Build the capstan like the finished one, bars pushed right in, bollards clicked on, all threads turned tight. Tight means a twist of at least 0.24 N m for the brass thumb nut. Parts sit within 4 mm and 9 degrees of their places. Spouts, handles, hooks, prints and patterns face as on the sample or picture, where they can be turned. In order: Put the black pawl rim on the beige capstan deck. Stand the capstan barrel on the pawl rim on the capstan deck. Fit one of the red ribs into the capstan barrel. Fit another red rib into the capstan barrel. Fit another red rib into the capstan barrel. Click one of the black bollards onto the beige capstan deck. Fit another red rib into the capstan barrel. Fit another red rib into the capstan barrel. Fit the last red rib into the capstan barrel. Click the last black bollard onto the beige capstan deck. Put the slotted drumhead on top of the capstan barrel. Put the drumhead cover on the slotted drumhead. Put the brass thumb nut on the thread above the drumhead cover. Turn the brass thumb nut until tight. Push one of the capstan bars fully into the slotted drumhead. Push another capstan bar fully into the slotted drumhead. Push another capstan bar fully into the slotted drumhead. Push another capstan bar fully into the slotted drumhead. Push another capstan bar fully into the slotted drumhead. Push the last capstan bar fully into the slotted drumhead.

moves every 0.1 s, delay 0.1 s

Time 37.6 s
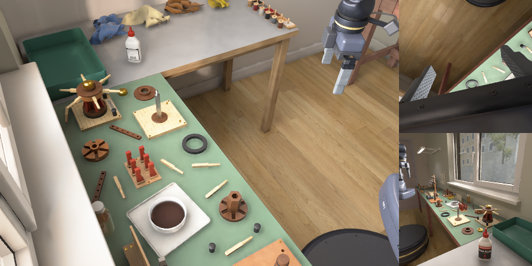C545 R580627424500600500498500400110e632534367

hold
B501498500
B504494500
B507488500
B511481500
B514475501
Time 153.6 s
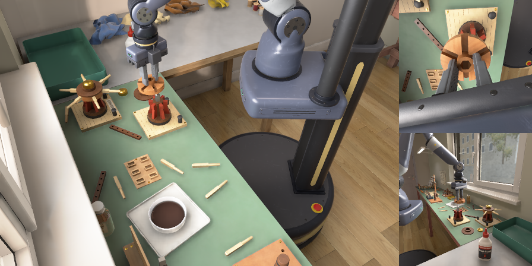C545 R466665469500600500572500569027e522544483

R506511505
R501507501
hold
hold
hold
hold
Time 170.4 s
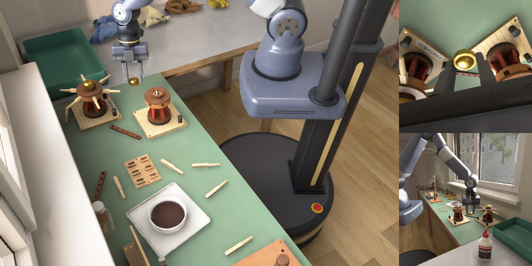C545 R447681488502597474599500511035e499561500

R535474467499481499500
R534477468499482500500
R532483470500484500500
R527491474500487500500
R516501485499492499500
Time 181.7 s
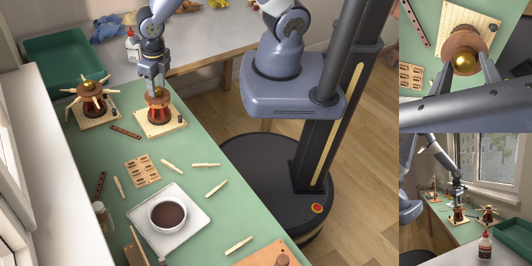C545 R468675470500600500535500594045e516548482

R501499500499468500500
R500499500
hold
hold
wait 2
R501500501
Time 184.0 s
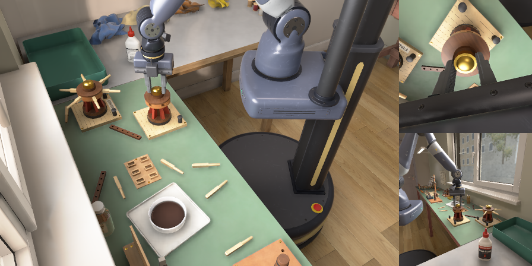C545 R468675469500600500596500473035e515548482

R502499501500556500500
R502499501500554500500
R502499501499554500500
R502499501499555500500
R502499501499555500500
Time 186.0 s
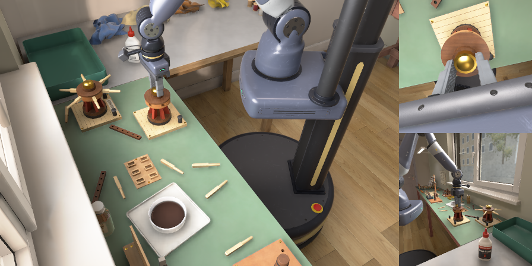C545 R468676469500600499456501590035e515548482

hold
hold
R501499501500493500510
R501499501500485501500
R501499501500469501500
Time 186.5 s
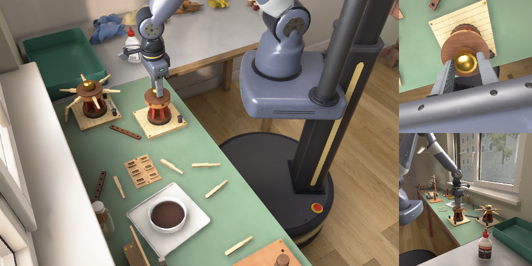C545 R468675470500600499452501587043e515548482

R501499500500454500500
R500499500500447500500
R500499500500446500500
R500500501500445500500
R501500501500445500500
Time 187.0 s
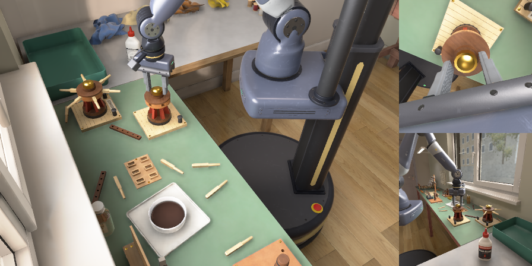C545 R468675470500600500400500508045e515548482

R501499501500445500500
R501499500500445500500
R500500500500445500500
R500500500500446500500
R501499501500446500500
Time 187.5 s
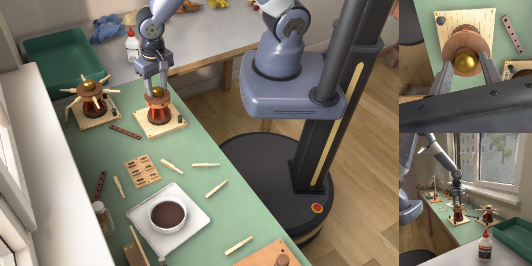C545 R468675469500600500442500419045e515548482

R501499501500445500500
R501499501500445500500
R500500500500445500500
R500500500500445500500
R501500501500445500500
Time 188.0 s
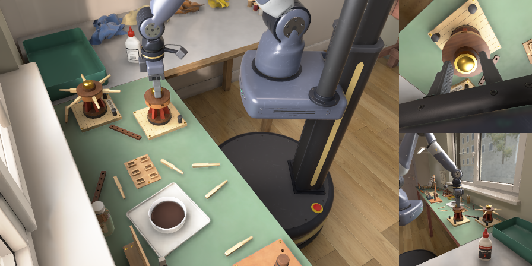C545 R468675469500600500540500408045e515548482

R501499501500445500500
R500499501500445500500
R500499500500445500500
R501500500500446500500
R501500500500445500500
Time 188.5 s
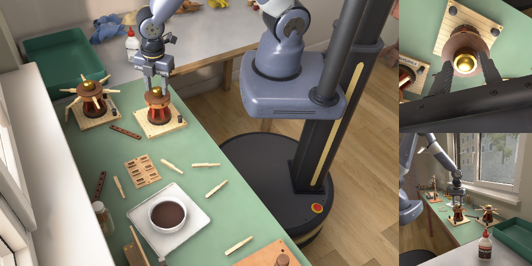C545 R468675469500600500599500487045e515548482

R501499501500445500500
R500499501500445500500
R501499501500446500500
R501500500500445500500
R501500500500445500500
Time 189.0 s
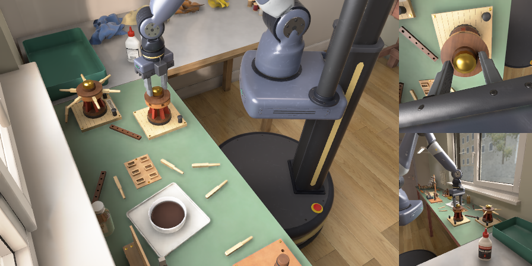C545 R468675470500600500562500578045e515548482

R500500501500446500500
R500499501500449500500
R501499501500468500500
R501499500499488500500
hold
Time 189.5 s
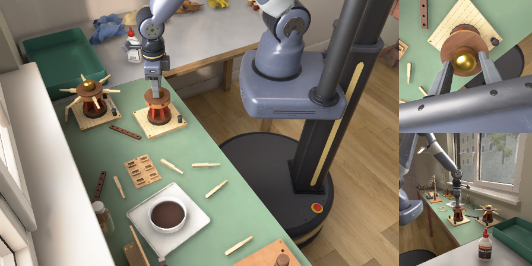C545 R468675470500600500498500600045e515548482

hold
R500500501500507500460
R500500501500515500460
R501499501500531500460
R501499501501546500500
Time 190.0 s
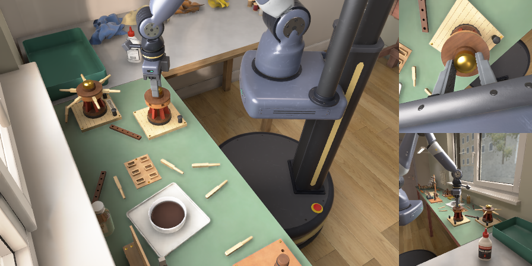C545 R468675469500600499522501597035e515548482

R501499501501553500500
R501499501500555500500
R501499501500555500500
R501499501500555500500
R501499501500555500500
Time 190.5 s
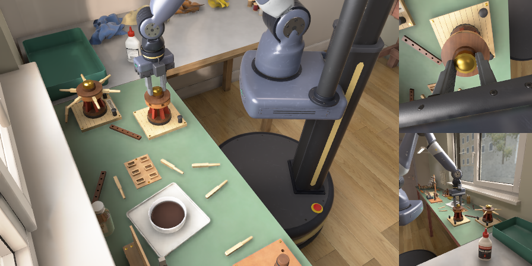C545 R468675469500600499594501533035e515548482

R501499501500555499500
R501499501500555499500
R502499501500555499500
R502499501500555499500
R502499501500554499500
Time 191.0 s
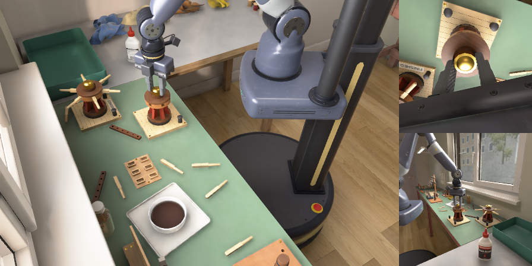C545 R468676469499600500583500444034e515548482

R502499501499554499500
R502499501499554500500
R502499501499555500500
R502499501499555500500
R502499501499555500500
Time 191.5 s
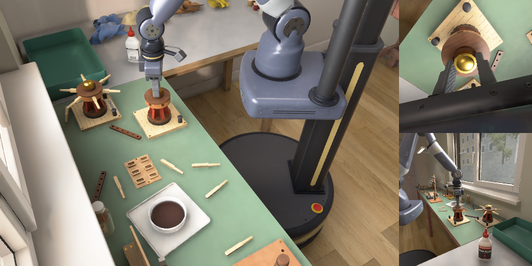C545 R467676469500600500495500400034e515548482

R502499501499555500500
R502499501499554500500
R502498501499555500500
R502498501499555500500
R502498501499556501500
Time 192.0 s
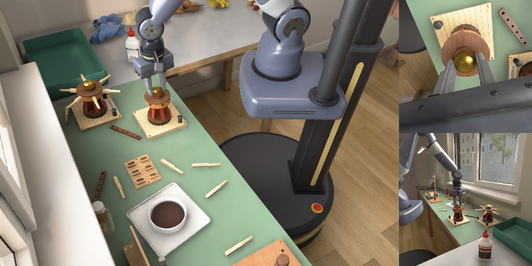C545 R468676469500600500412500453034e515548482

R502498501499554501500
R502498501500555501500
R501498501500555501500
R501498501500555501500
R501498501500554501500
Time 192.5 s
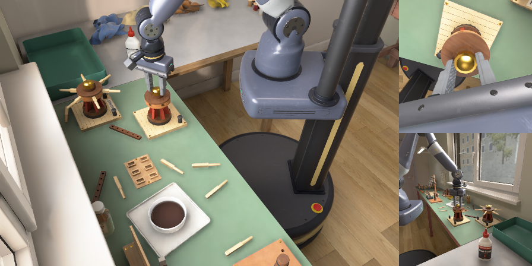C545 R468676469501600500420501560034e515548482

R501498501500551501500
R501498501500532501500
hold
hold
hold
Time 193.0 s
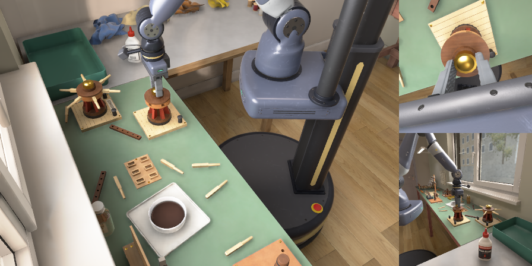C545 R468676469500600499458501591034e515548482

R501498501500494501510
R501498501500485501500
R501499501500469501500
R501500500500453500500
R500499500500446500500
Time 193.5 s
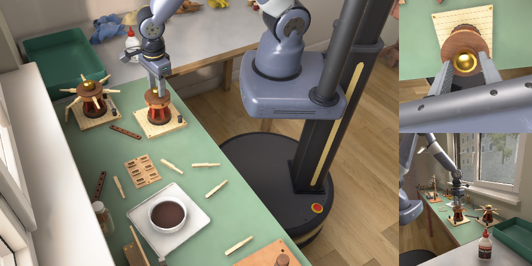C545 R468675470500600500430500572045e515548482

R500499500500446500500
R501499501500445500500
R501500501500444500500
R500500501500446500500
R500499500500445500500
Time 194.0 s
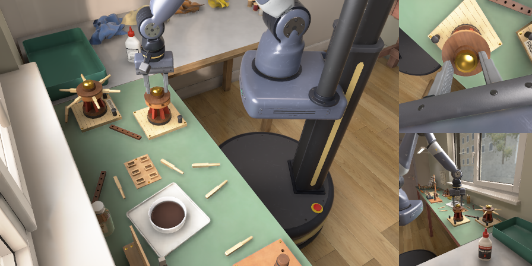C545 R468675470500600500403500477045e515548482

R501499500500445500500
R501499501500446500500
R501500501499446500500
R500500501499446500500
R500500500500444500500
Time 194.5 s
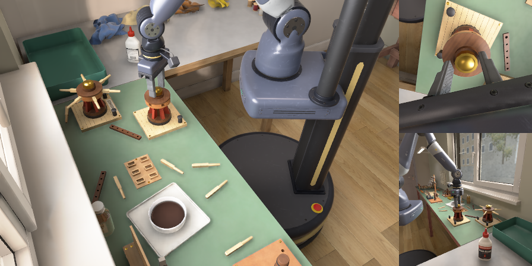C545 R468675470500600499478499402045e515548482

R501499500500445500500
R501499500500445500500
R501499501500446501500
R500500501500445501500
R500499501500445500500
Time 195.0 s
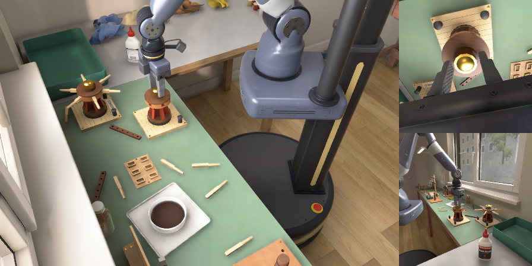C545 R468675470500600500565500424045e515548482

R500499500500445500500
R501499500500445500500
R501500501500445500500
R501500501500446500500
R501500500500446500500
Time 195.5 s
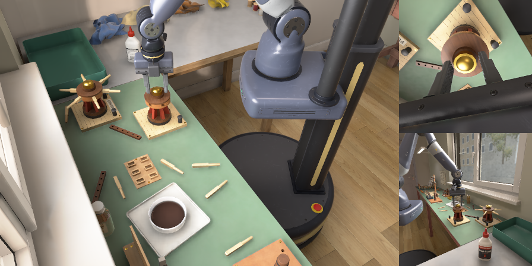C545 R468675470500600500599500517045e515548482

R501499500500445501500
R500499501500445501500
R500499501500445500500
R500500500500446500500
R501500500500449500500
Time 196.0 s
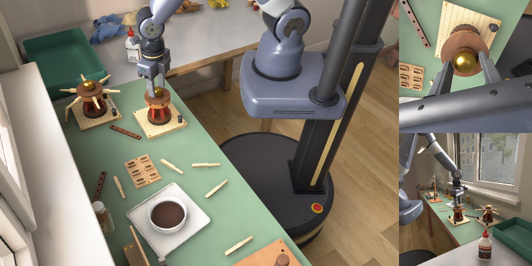C545 R468675470500600500536500593045e515548482

R501499501500468500500
R501499501
hold
R501500500500500500500
R500500500500501500460
R500499501500506500460
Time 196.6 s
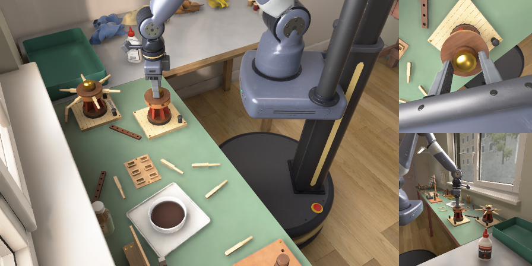C545 R468675469500600500498500600044e515548482

R501499501500514500460
R501499501500530500465
R501499501500545500500
R501499501500552500500
R501499501500554500500
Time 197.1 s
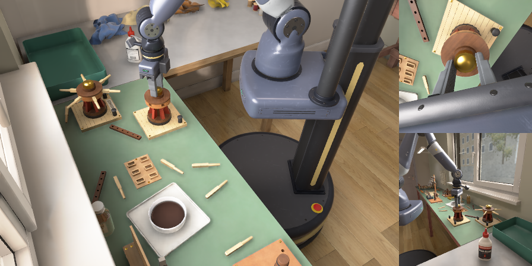C545 R468675469500600500549500587035e515548482

R501499501500555500500
R501499501500554500500
R501499502500554500500
R501499502500554500500
R501499502500554500500
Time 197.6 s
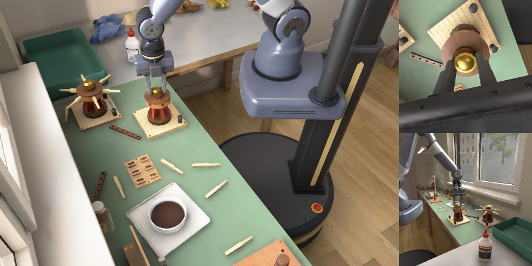C545 R468675469500600500599500514035e515548482

R502499502500555500500
R502499502500554500500
R502499502500553500500
R502499502500555500500
R502499501500555500500
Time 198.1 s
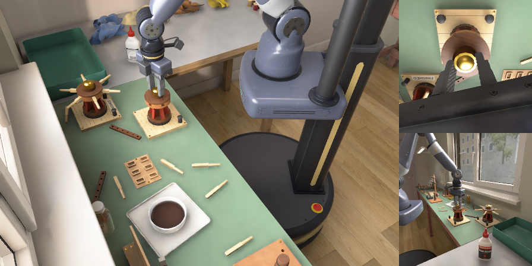C545 R467675469500600500565500424035e515548482

R502499501500556500500
R502499501500558500500
R501499501500559500500
R501499501499562500500
R500499501500561500500
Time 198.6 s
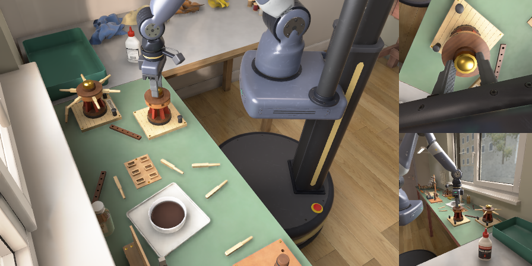C545 R468676469500600500475500403036e515548482

R500499502500561500500
R500499502500560500500
R501499502500560500500
R501499502500560500500
R501499502500560500500
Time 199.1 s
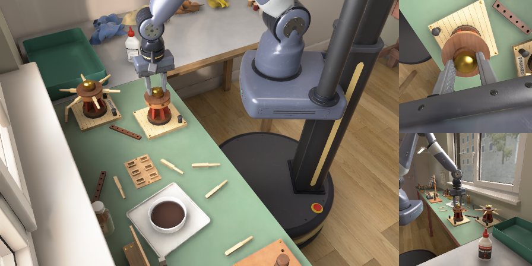C545 R468676469500600500402500482036e515548482

R501499502500558500500
R502499502500556500500
R502499502500538500500
hold
hold
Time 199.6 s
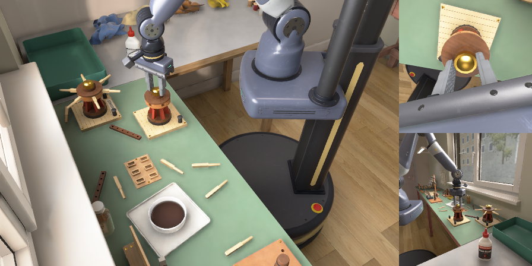C545 R468676469500600500417500556036e515548482

R501499501500507500500
hold
hold
R501499501500506500512
hold
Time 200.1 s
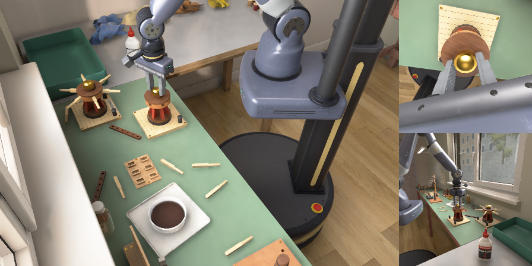C545 R468676469500600500418500557035e515548482

hold
hold
R501498500500501500500
R501494500
R500489500
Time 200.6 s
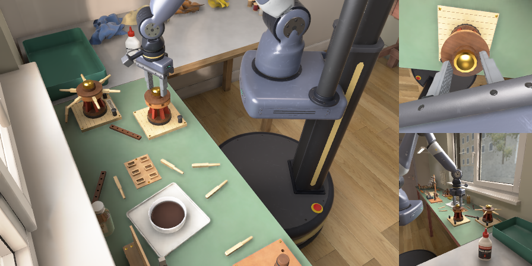C545 R468675469500600500420500561047e516547482

R499482496500497500500
R496479488500493500500
R492488475500488500500
R488501464500484500500
R486510459500482500500
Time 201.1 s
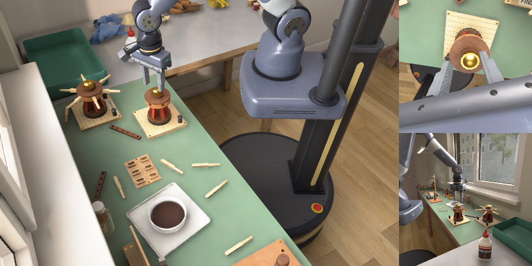C545 R466668464500600500415500552047e519546480

R486513459500481500500
R486515460499482500500
R487515461499483500500
R487516461500482500500
R487518461500481501500
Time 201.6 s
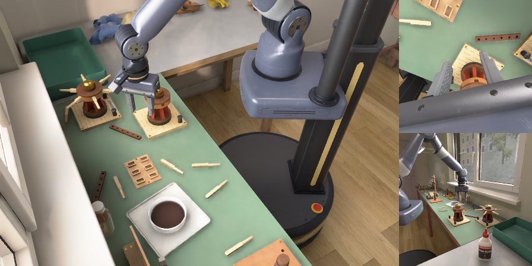C545 R458676439501600500402501518047e509557465

R487519461499482501500
R487518462499483500500
R487519462499482500500
R488519463499482500500
R488520463500482501500
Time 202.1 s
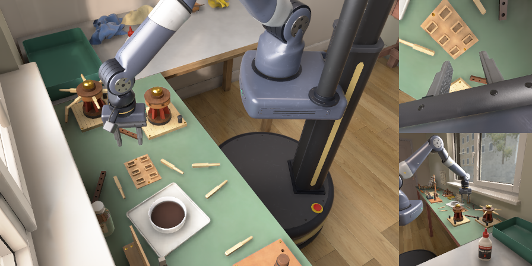C545 R451687418501600500401501483047e502572451

R488520465500483501500
R490519469499485500500
R492516475499487500500
R495512483499491500500
R497508491500495501500
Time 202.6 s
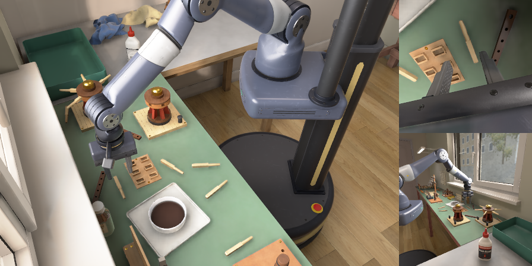C545 R446697400501600500410500456047e498588442

R499503498500498501500
hold
hold
hold
hold
R500498500
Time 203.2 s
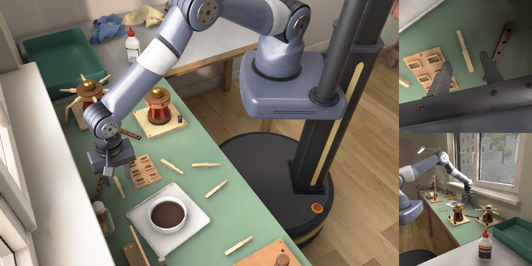C545 R445699399500600500412500453047e498589441

hold
hold
hold
R501504501500500500481
R501509501
R501514501
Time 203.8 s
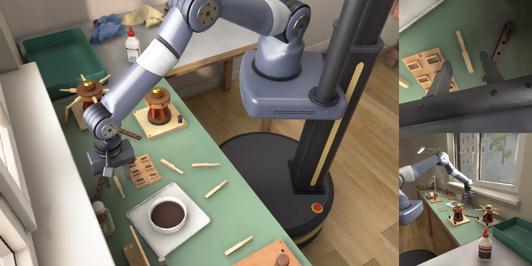C545 R445700399500600500412500453047e497590441

R501516501
R501512501
R501508501
hold
hold
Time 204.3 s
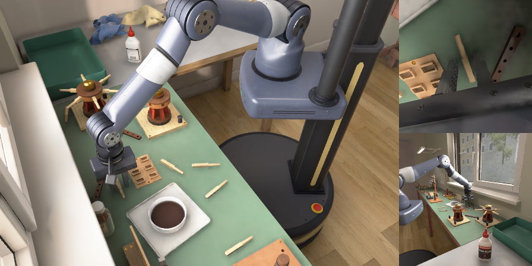C545 R445707399500600500412500453028e496594440

hold
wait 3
R500499501500500500472
hold
hold
R501499500
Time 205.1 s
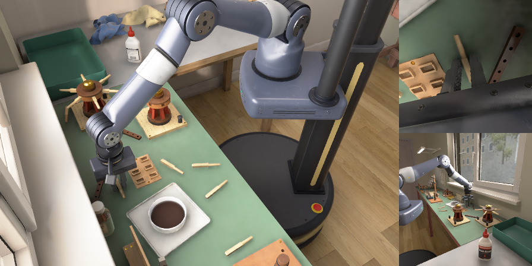C545 R445706399500600500412500453012e496594440

hold
hold
R501497501
R501492501
R501486505499503500500
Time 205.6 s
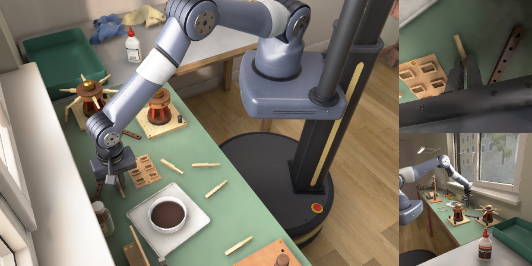C545 R445705399500600500412500453008e497594440

R502483511499509500500
R504482518500513500500
R505481524501516500500
R506482529500518500500
R506483531500518500500
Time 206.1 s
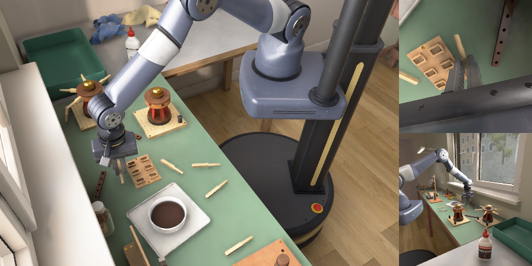C545 R446696409500600500403500477008e498582447

R507484533500519500500
R507485532500519500500
R507486532500518499500
R507487532500518499500
R507488533501518500500
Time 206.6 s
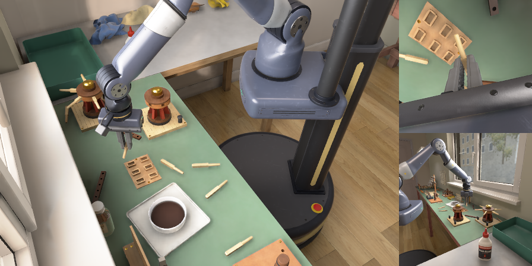C545 R449689426500600499401500512008e501570457

R508488534501518500500
R508489533500518500500
R509490532500518500500
R509491531500517500500
R509493526500515500500
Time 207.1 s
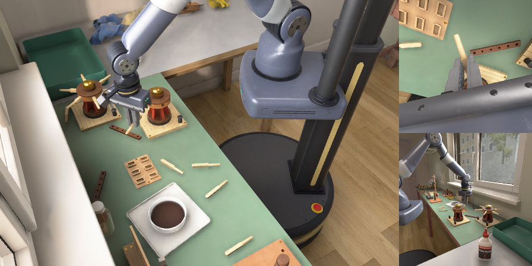C545 R453683444500600499410500544008e504561467

R509496520500510500500
R508498515
R506499509501501500500
hold
R501499501500500500500
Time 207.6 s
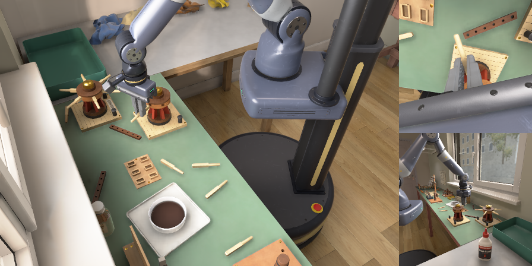C545 R456682451500600500415500552008e506558471

hold
hold
R501499503
R502499505
R504499507
R504499506
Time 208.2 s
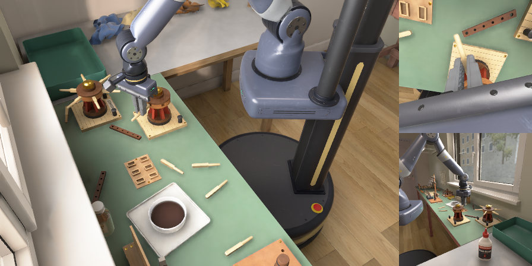C545 R457682452500600500415500552008e506557472

R503500504
hold
hold
R503500505
R505500509
R507499511
